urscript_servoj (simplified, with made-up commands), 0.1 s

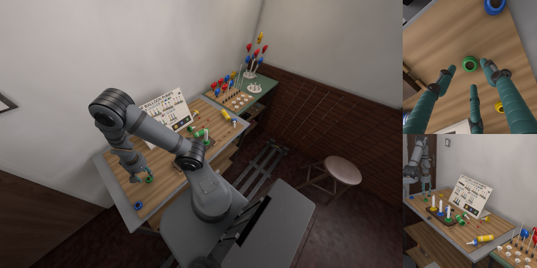R joints 15 -52 39 129 -4 14 24, 444 134 80, 0 0 -100, -17 98 0, 60. Torso joints 808. Base. Camera -6 116 847, 45 -44 -78, -70 -71 0
servoj([0.2647, -0.9124, 0.6847, 2.2501, -0.0680, 0.2392, 0.4208])
rq_move(135)
set_torso([0.808])
set_base([0.000, 0.000, 0.0000])

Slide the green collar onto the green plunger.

servoj([0.2677, -0.9161, 0.7420, 2.2390, -0.0545, 0.1861, 0.4351])
